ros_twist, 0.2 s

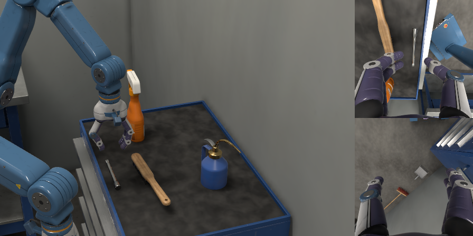R 660 -225 1114, 0 0 -100, 0 100 0, 126, tips 0 -75 146, 12 74 147, -12 74 147. L 454 292 1086, 0 -1 -100, -71 -70 1, 43, tips 0 31 145, 12 -30 147, -12 -30 147. Camera 1246 -903 2034, -38 77 -52, 90 44 1

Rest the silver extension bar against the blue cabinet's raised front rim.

finished: true
